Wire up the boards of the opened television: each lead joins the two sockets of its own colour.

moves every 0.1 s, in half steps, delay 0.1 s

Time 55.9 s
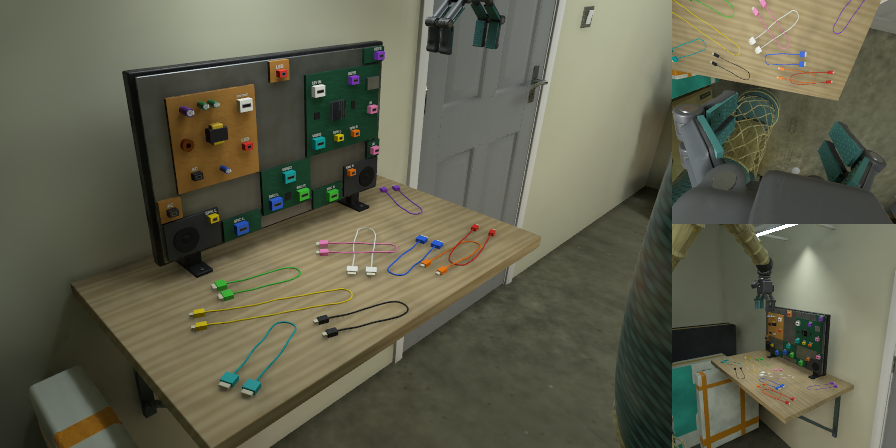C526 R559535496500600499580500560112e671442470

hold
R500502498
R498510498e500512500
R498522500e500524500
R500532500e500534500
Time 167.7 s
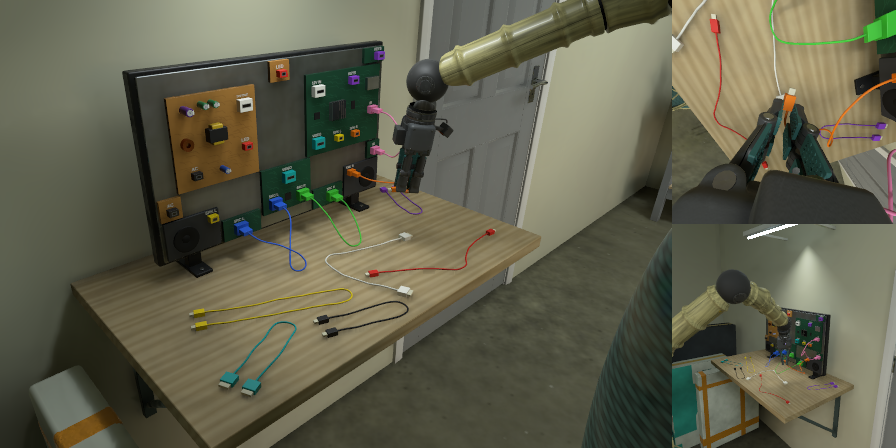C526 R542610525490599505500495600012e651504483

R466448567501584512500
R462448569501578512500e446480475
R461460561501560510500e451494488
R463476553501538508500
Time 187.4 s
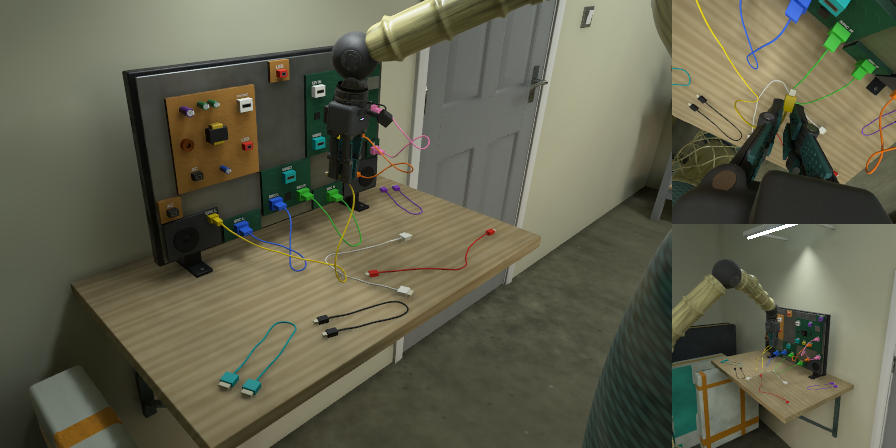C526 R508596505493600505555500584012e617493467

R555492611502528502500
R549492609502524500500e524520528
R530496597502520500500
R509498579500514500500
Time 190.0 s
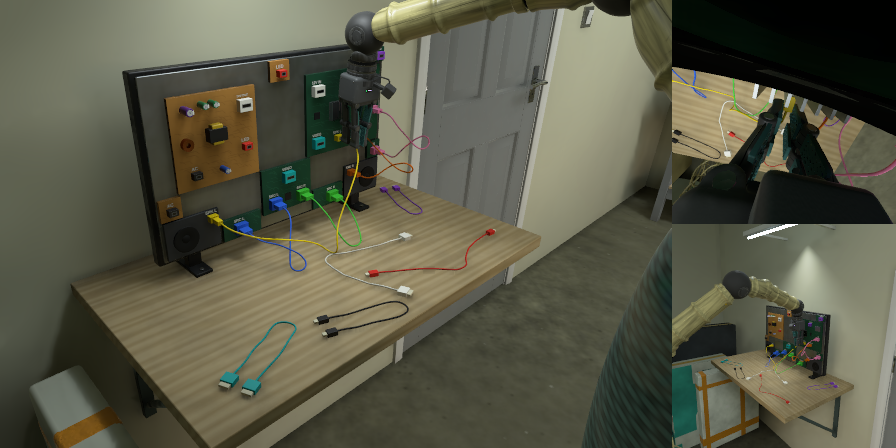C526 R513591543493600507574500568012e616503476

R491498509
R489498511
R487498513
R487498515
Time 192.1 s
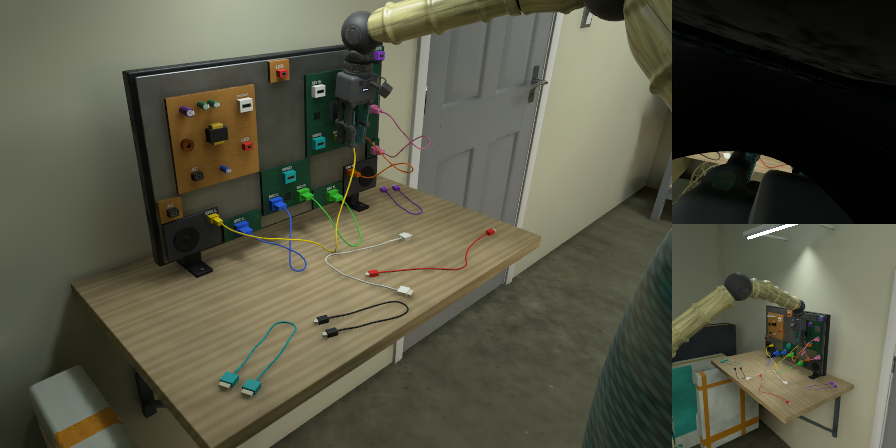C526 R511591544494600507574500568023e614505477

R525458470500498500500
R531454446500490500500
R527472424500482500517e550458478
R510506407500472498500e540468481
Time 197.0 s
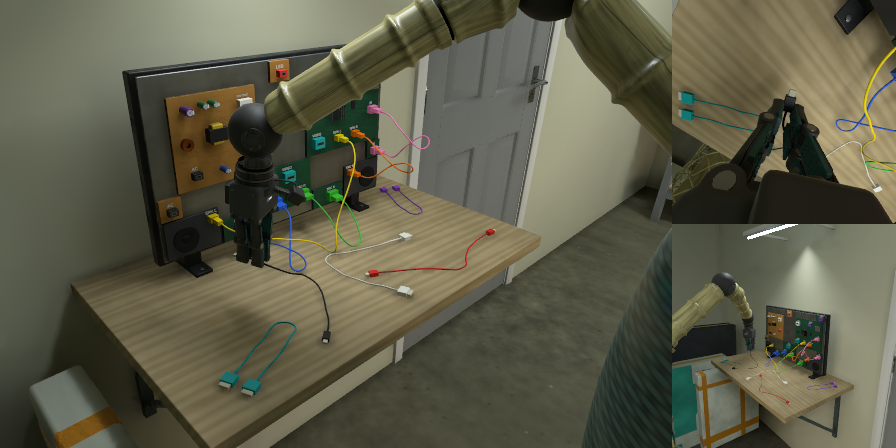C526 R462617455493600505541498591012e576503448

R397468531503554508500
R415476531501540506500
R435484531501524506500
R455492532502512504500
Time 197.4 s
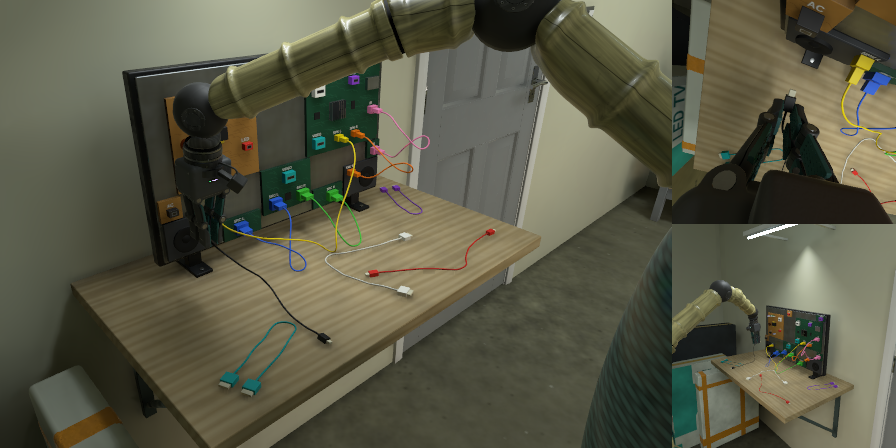C526 R441610461492599509571500570012e560512438

R469498529
R484502519
hold
hold
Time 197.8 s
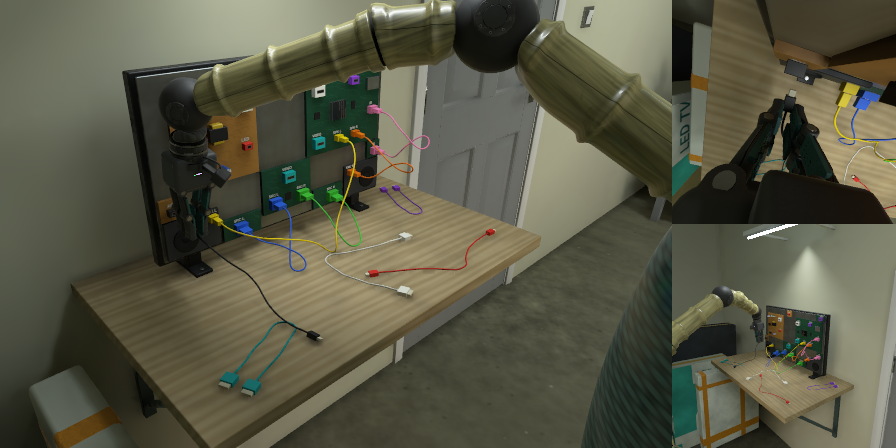C526 R436610467491599510574500568012e555519438

hold
hold
hold
hold
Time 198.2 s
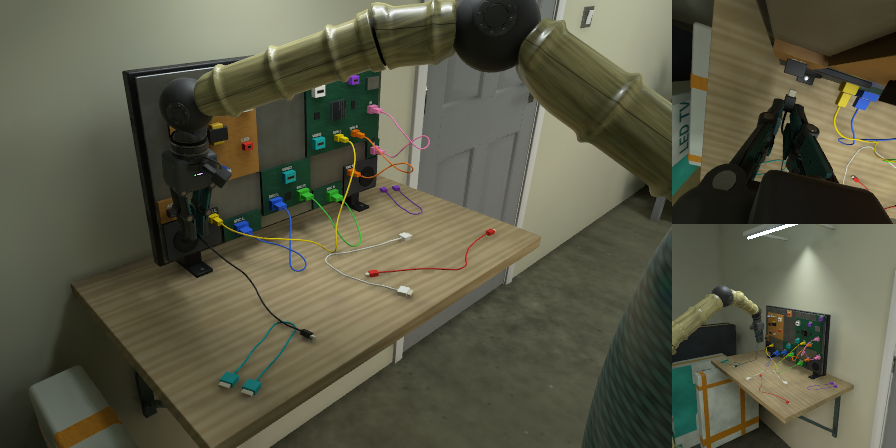C526 R436610466491599510574500568012e555519438

R502500500
hold
hold
hold
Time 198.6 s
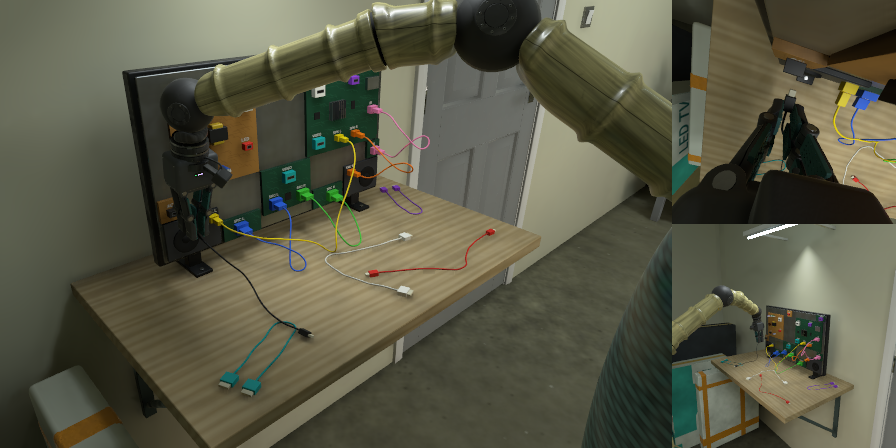C526 R436610467490599510574500568012e555519438

hold
hold
hold
hold
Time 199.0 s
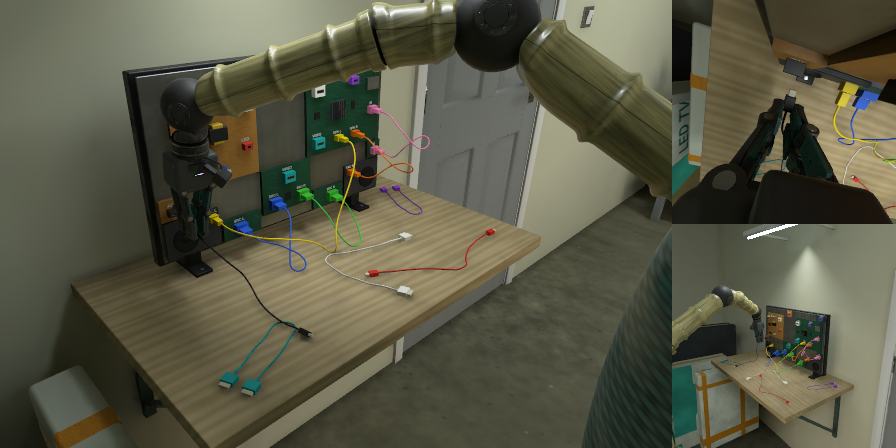C526 R436610467490599510574500568012e555519438

hold
hold
hold
hold
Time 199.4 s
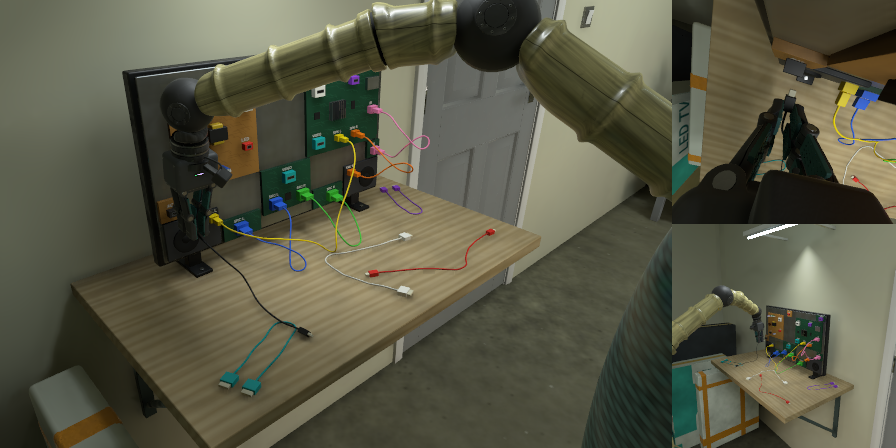C526 R436610467490599510574500568012e555519438

hold
hold
hold
hold
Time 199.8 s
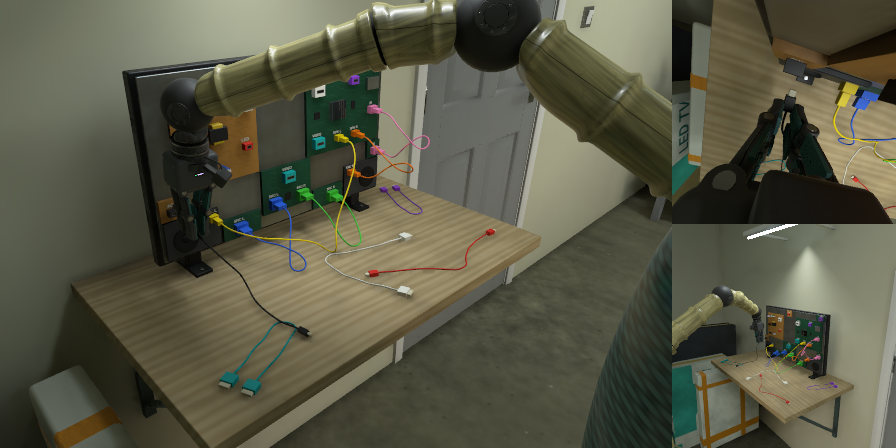C526 R436610467490599510574500568012e555519438

hold
hold
hold
hold
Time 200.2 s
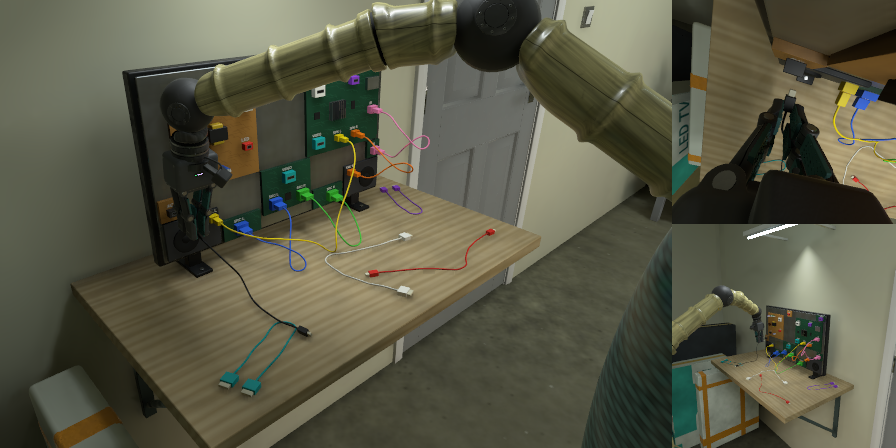C526 R436610467490599510574500568012e555519438

hold
hold
hold
hold
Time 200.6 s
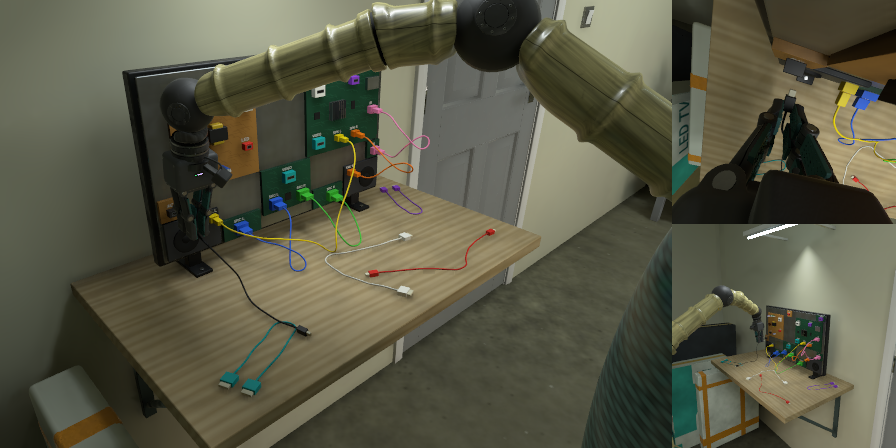C526 R436610467490599510574500568012e555519438

hold
hold
hold
hold
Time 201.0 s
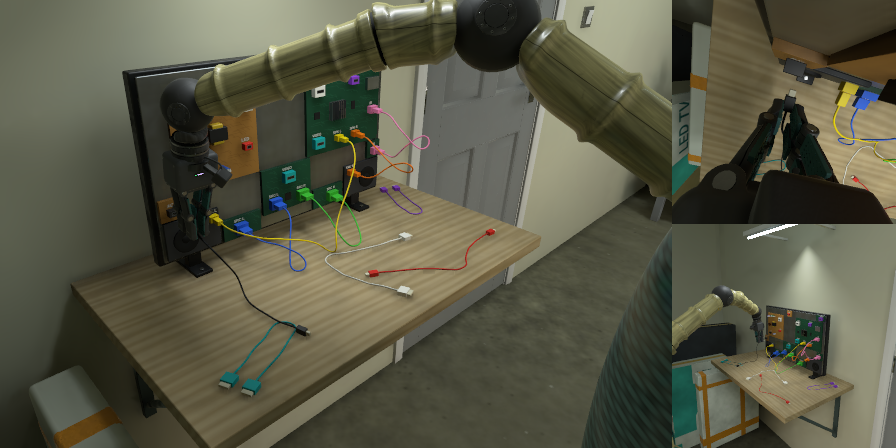C526 R436610467490599510574500568012e555519438

hold
hold
hold
hold
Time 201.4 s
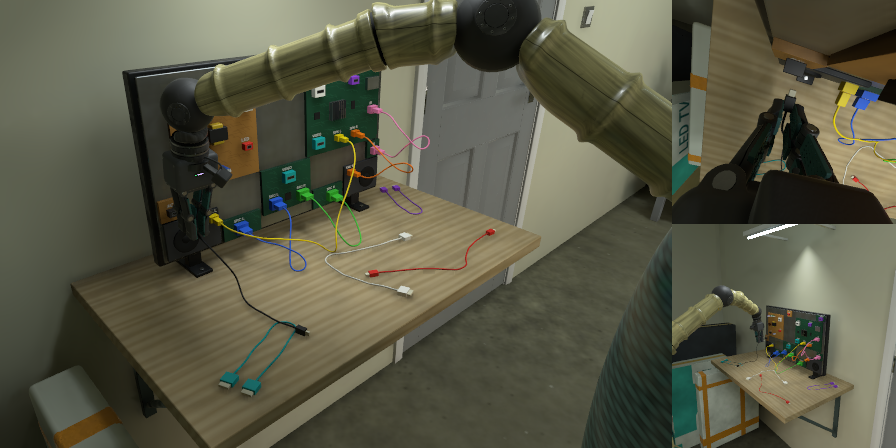C526 R436610467490599510574500568012e555519438

R492490499
R486480501
R486482501
R490490501
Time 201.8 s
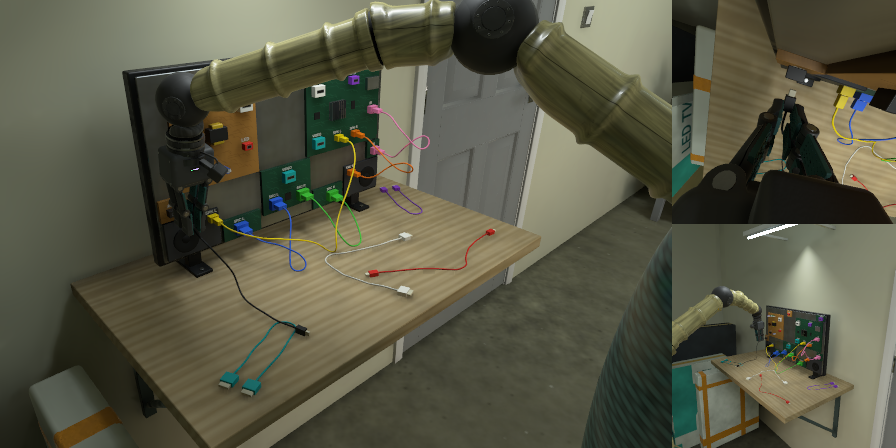C526 R434607467491599510574500568012e554520437

R492496503
R494498505
R495500506
R495498506
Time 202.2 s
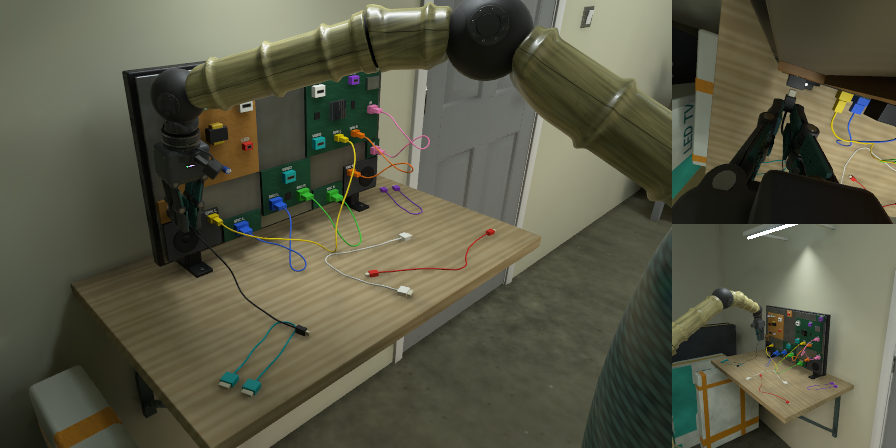C526 R432607468491599510573500568012e553522437

R494498505
R491500509
R489500513
R486500517
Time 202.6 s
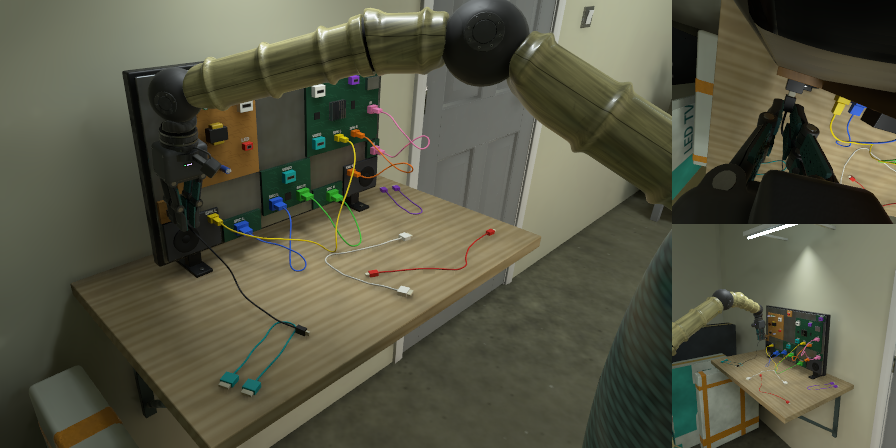C526 R432607468491599510574500568012e551524437

R484500519
R484500519
hold
hold
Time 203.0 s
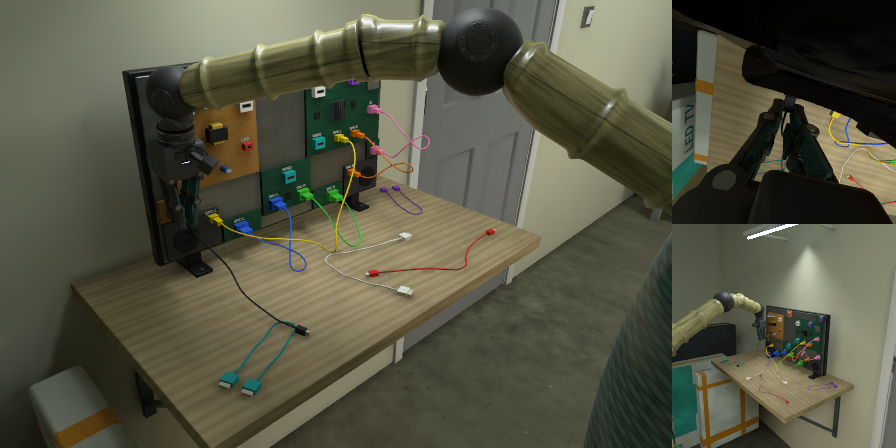C526 R431606469493599509573500568012e550527437

R491502509
R498502504
R502502500
R504500496
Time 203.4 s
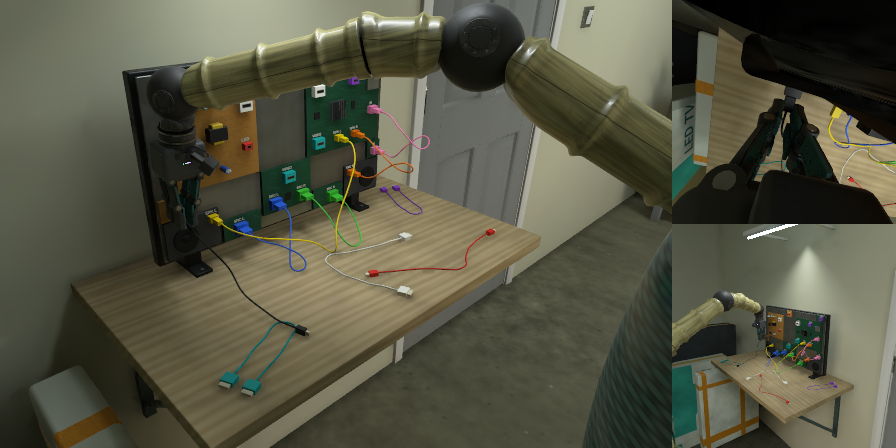C526 R431607469491599510573500568012e551525437

hold
hold
R502500500
R500500502500500500511
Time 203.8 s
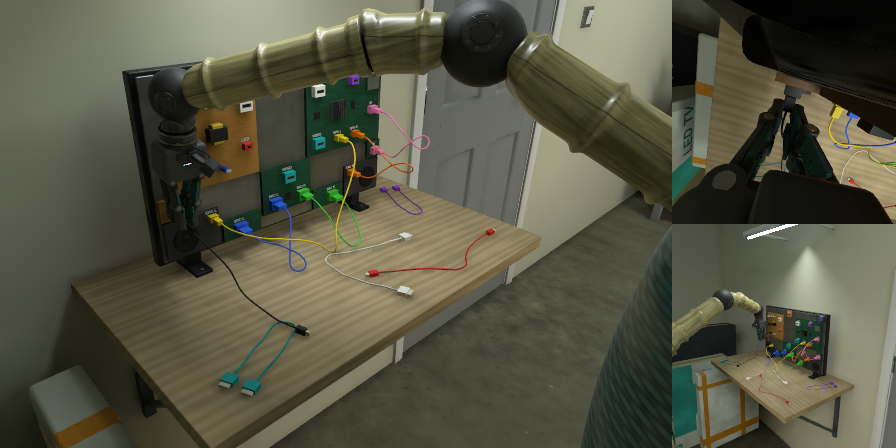C526 R431607469490599510573500568012e551524437

hold
hold
hold
hold
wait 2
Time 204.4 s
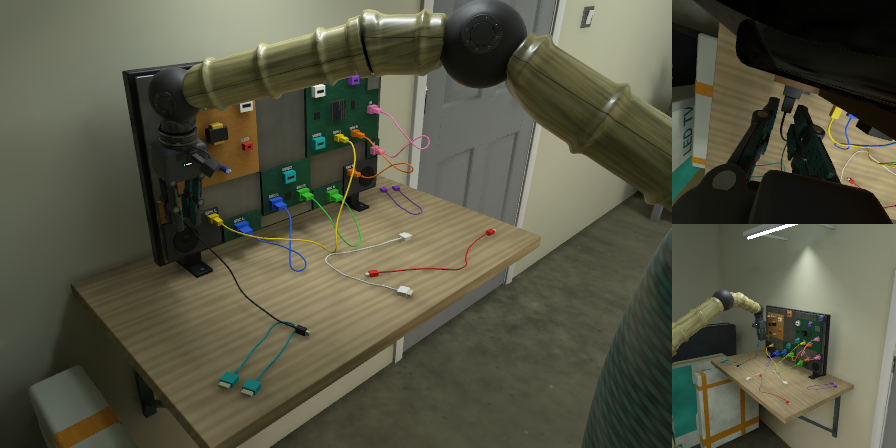C526 R431607470490599510573500568023e551524437

R513478487e514478501
R527456472500494498500
R541452461501466494500
R550468454503436490517
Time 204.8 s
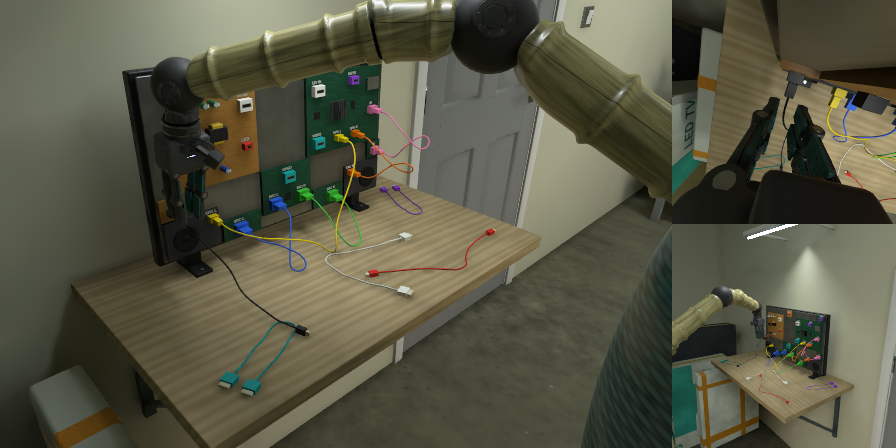C526 R434601466491599510570499572023e554519437

R552494460503420488500
R551514466501412486500e538486543
R549526472499408486500e534502553
R546530478499408486500e530510553
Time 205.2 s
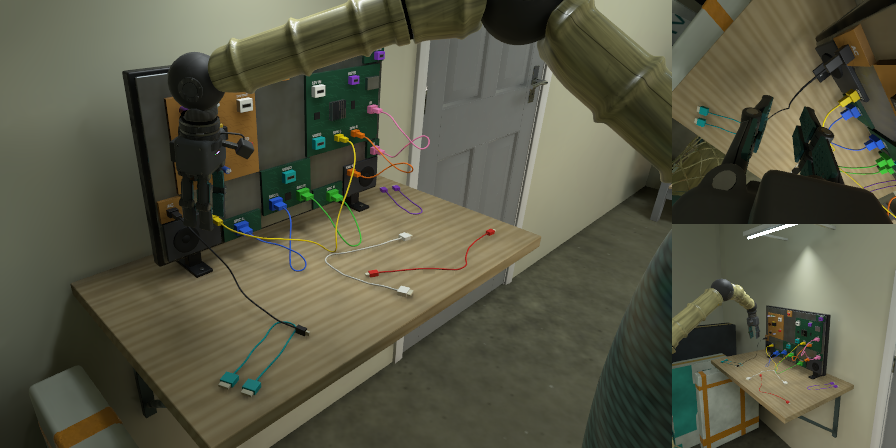C526 R446600457494600507515494599040e564510442

R544528478499408488500
R540528477497410488500
R540530479495410490500
R538530481495408492500e523528554
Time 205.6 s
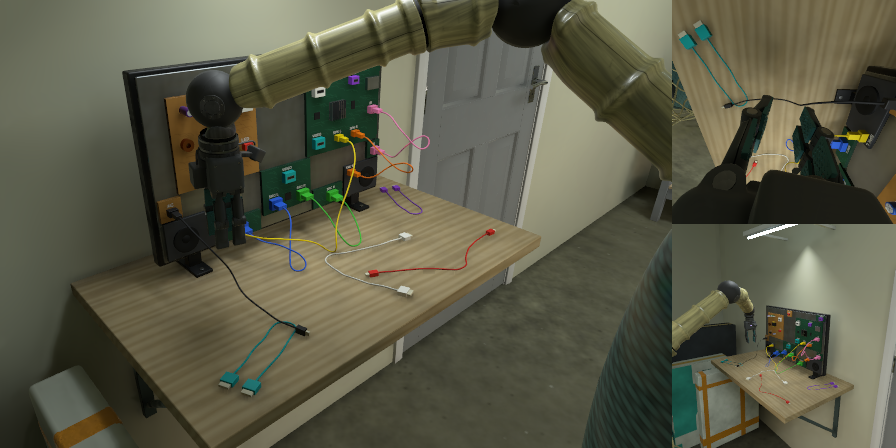C526 R455607452499600503447497585040e570513452

R540528481495408492500e521534554
R540528479493408491500e520536550
R538530479493410493500e518536548
R538530481492410495500e520536546
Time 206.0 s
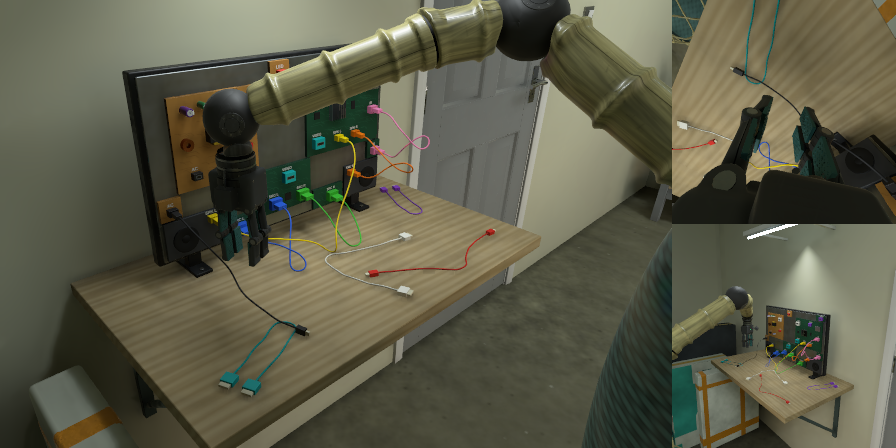C526 R464613448503600499405504530040e575519464

R540532479490408495500e518540544
R542534480488408495500e518544544
R542538478488410497500e520546544
R544542478488410499500e518548542
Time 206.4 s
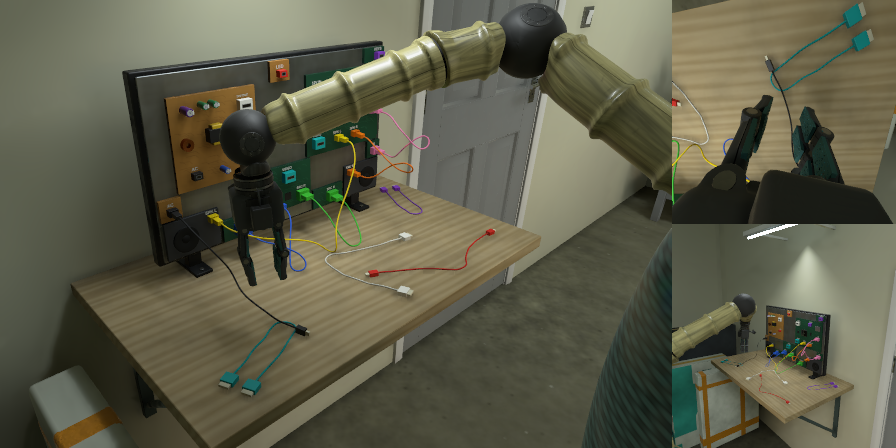C526 R473620443508600496408505461040e580528473

R544546480488418499500e517550540
R538550481488432499500e511548533
R523550488492460499500e502538520
R508542495498486500500e493526507
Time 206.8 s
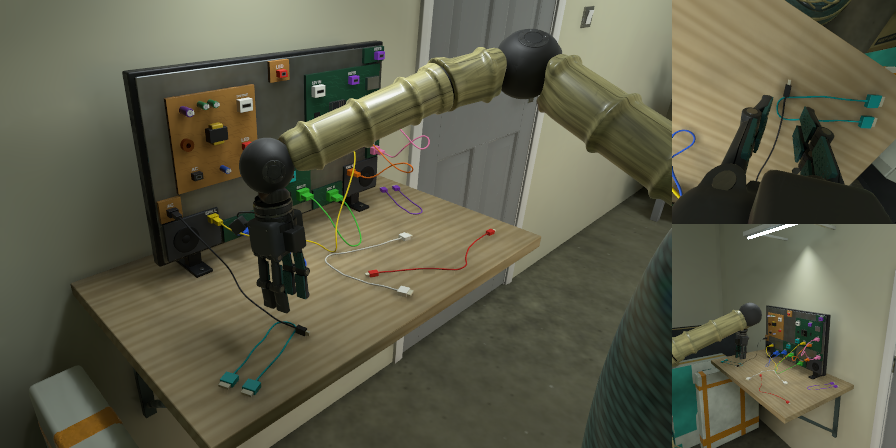C526 R482631439511599492444500417040e584538482

R502522498
hold
hold
R500500500
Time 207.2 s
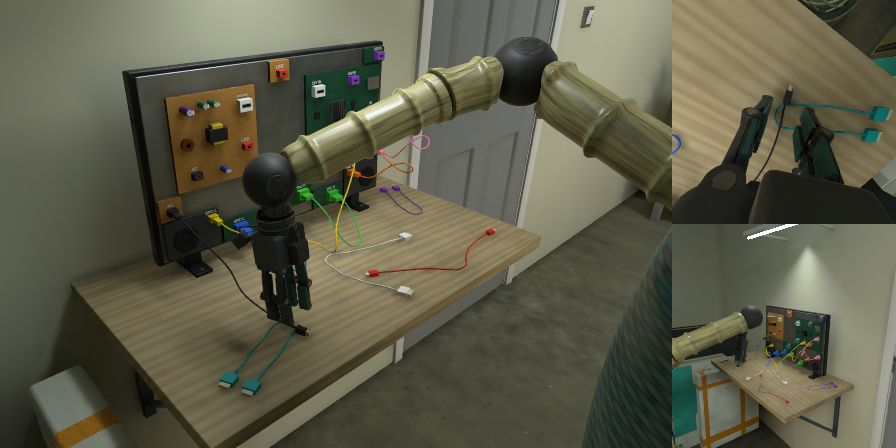C526 R482635439511599492446500416040e583541483

R500502500500500498479
R500514498502500496500
R502524498504498496500
R502528498504498496500
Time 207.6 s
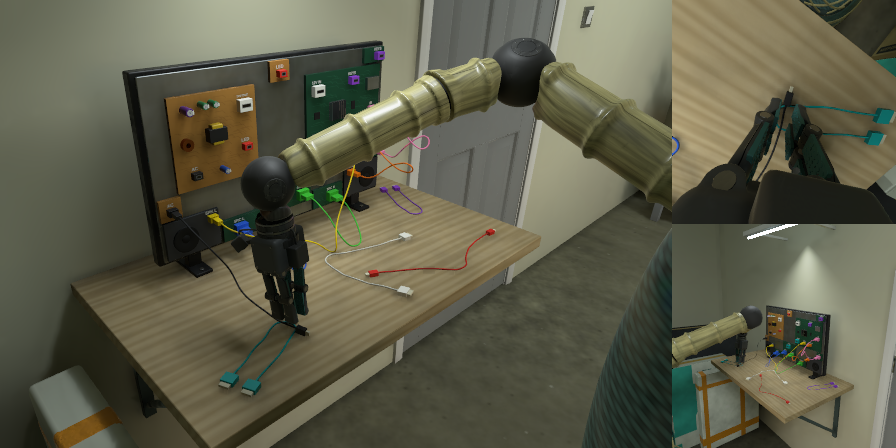C526 R482637438513599493446502416019e582542482

R500524500
R500518500
R502512500
hold
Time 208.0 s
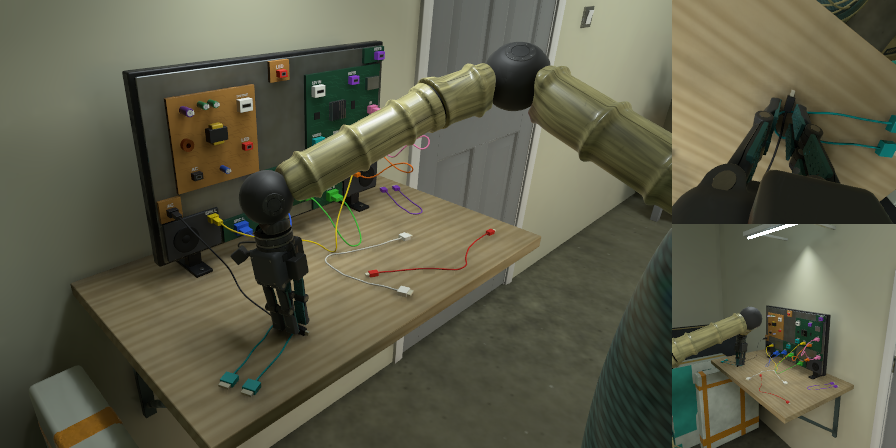C526 R482642438514599495447503415019e580543482

R500502500
R500500500500500500481
hold
hold
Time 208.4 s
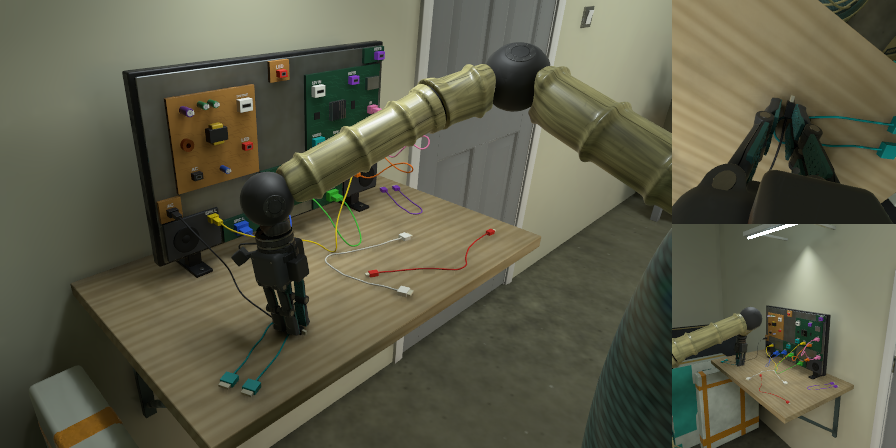C526 R483643438514599495447503415011e580544482

hold
hold
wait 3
R500500498
hold
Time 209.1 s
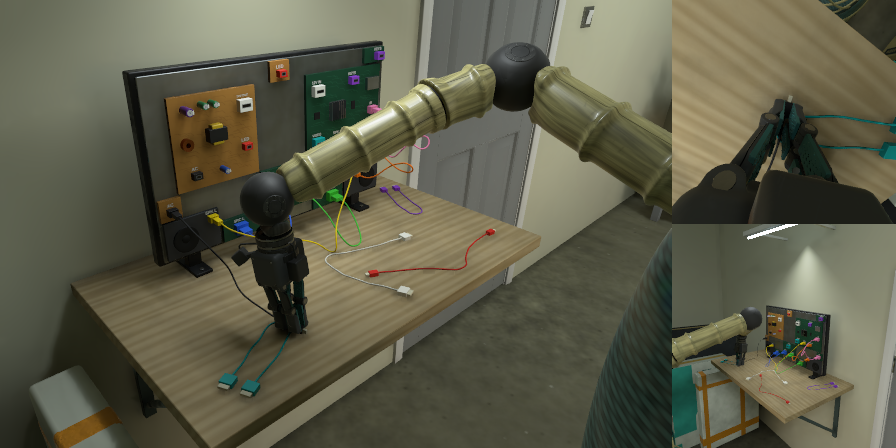C526 R483643438514599495447503416009e580544482

hold
hold
R498472500500504502500e506490501
R494446503500512504500e518478504
R489438511495538512500
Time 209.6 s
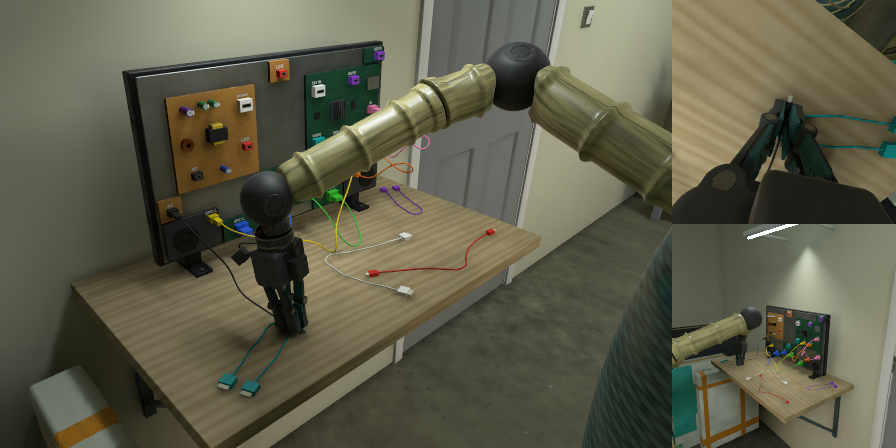C526 R482641438514599495446503416009e580543482

R483446517488566521500
R478456520482578523500e560482529
R476460522478580520500e558490529
R476466522472580518500e554494527
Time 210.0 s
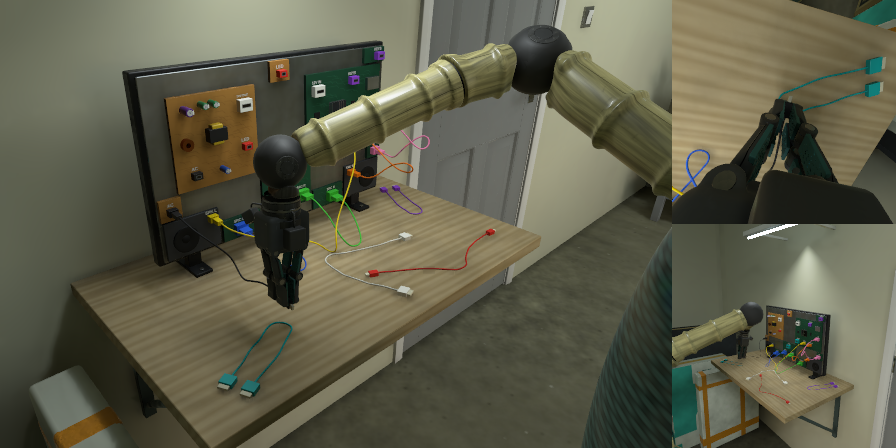C526 R479628442497599485416490446009e590537485

R476470522469578515500e554496527
R478472522465576513500e552502527
R478472522461574511500
R478474522455572508500
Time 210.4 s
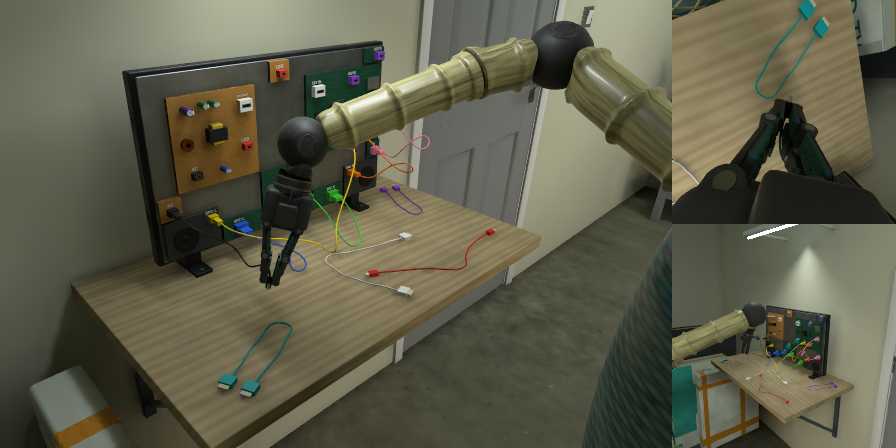C526 R474622447473592472404474507009e601536491

R478474522451568506500
R478476522448566503500
R478478520444562503500e538532527
R480476520440558501500e537544531
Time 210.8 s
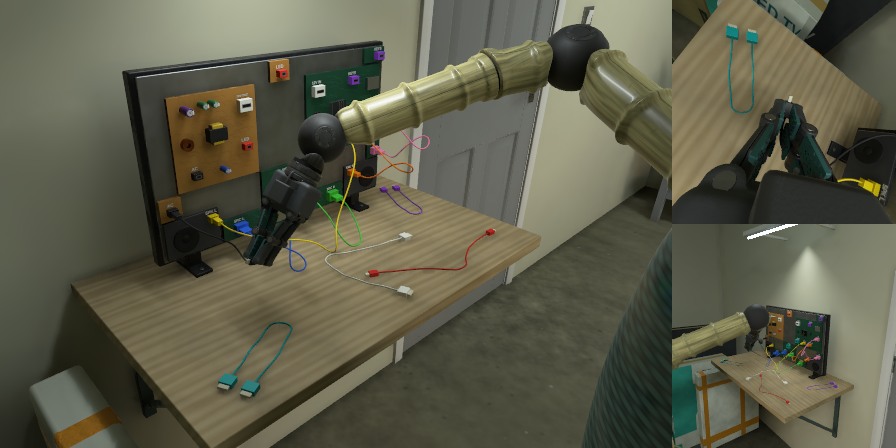C526 R469616452452579461424484563009e610538495

R480476522436556498500e534548529
R478476522432552496500
R478478520428546496500
R478476524426542494500
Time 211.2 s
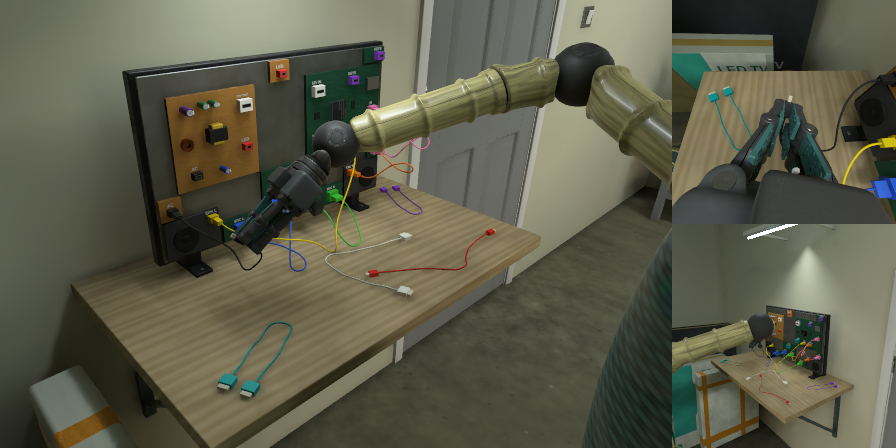C526 R464610456434559453458523588009e617547501

R478476524424536493500
R476474524422532491500
R474474526420528491500
R472474528418522491500
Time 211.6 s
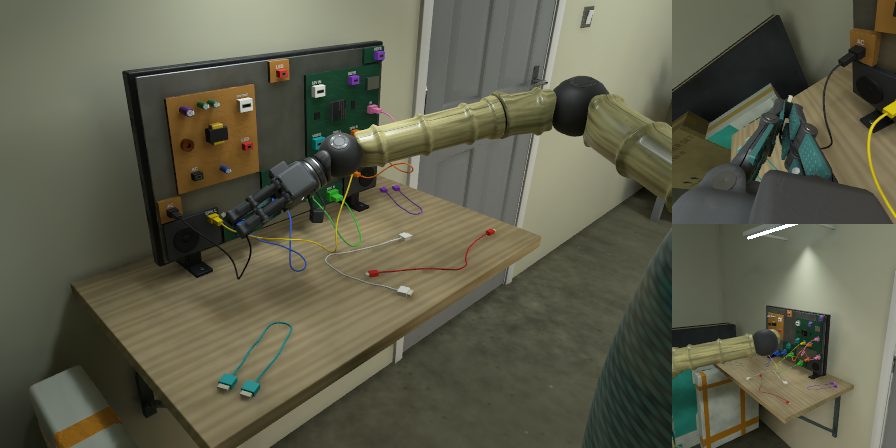C526 R459605462422534448485571568009e621564506

R469474531418516491500
R467476535424510491500
R463478537436506494500
R465488533462502499500
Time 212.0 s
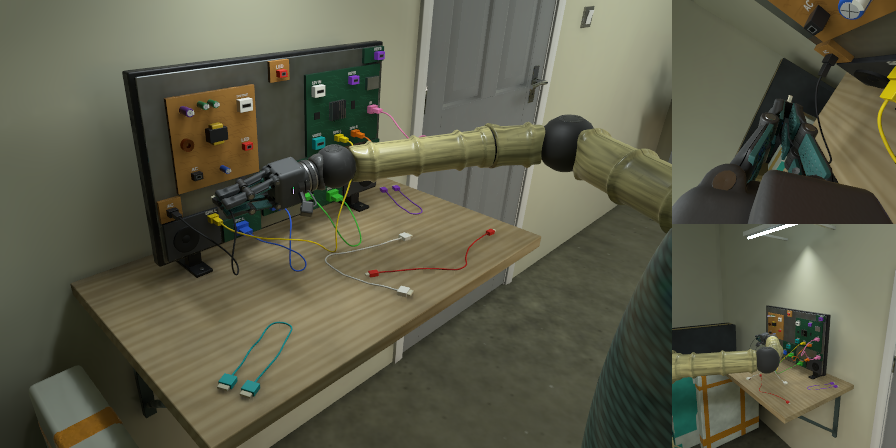C526 R452599470416508446499599517009e620584508

R472496528
R483498515
hold
hold
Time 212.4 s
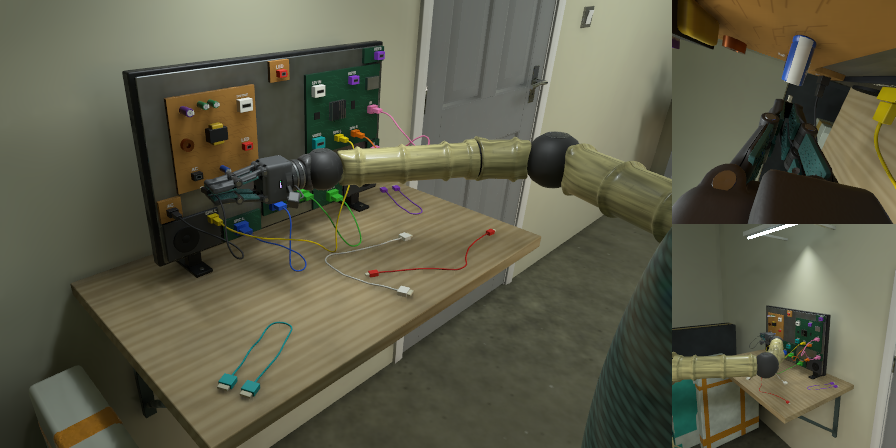C526 R446598476416500446500600500009e615590506

hold
R497492512500508498500
R492484523502514496500
R492484523502512496500
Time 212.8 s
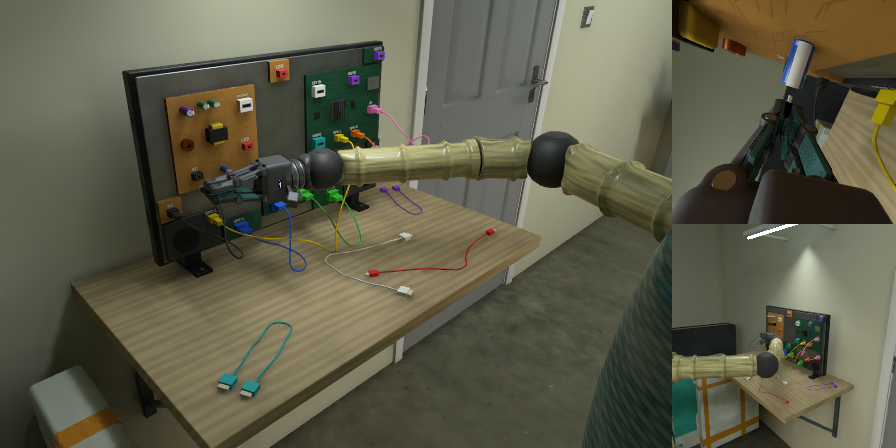C526 R446597477415500448500600500009e615589507

R493490515502508498500
hold
R500498502500502500500
hold
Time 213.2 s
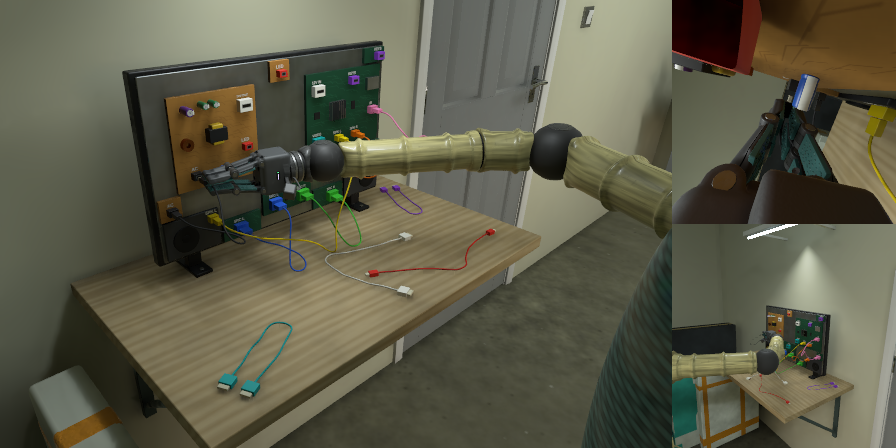C526 R445595481411502454502600502009e616586507

hold
hold
R498500500
R496500502
R494500503
